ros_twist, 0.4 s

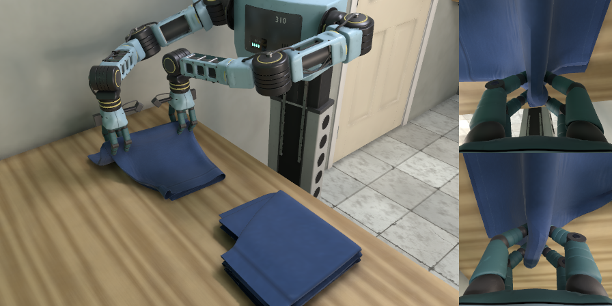R 550 -241 86, 1 0 -100, 33 95 1, 4, tips 19 -7 130, 19 13 131, -19 8 131, -19 -12 131. L 354 -164 87, 0 0 -100, -36 -93 0, 4, tips 19 11 128, 19 -9 128, -19 -11 128, -19 6 128. Base. Camera 1176 672 778, -65 -51 -56, -62 79 -1

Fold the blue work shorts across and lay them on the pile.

right_twist: {linear: {x: 0.000, y: 0.002, z: 0.007}, angular: {x: 0.00, y: 0.00, z: 0.00}}
right_gripper: {position: 0.000}
right_thumb: {thumb_x: 0.000, thumb_y: 0.000, thumb_z: 0.000}
right_index: {index_x: 0.000, index_y: 0.000, index_z: 0.000}
right_middle: {middle_x: 0.000, middle_y: 0.000, middle_z: 0.000}
right_ring: {ring_x: 0.000, ring_y: 0.000, ring_z: 0.000}
left_twist: {linear: {x: 0.000, y: 0.002, z: 0.007}, angular: {x: 0.00, y: 0.00, z: 0.00}}
left_gripper: {position: 0.000}
left_thumb: {thumb_x: 0.000, thumb_y: 0.000, thumb_z: 0.000}
left_index: {index_x: 0.000, index_y: 0.000, index_z: 0.000}
left_middle: {middle_x: 0.000, middle_y: 0.000, middle_z: 0.000}
left_ring: {ring_x: 0.000, ring_y: 0.000, ring_z: 0.000}
cmd_vel: {linear: {x: 0.000, y: 0.000}, angular: {z: 0.000}}
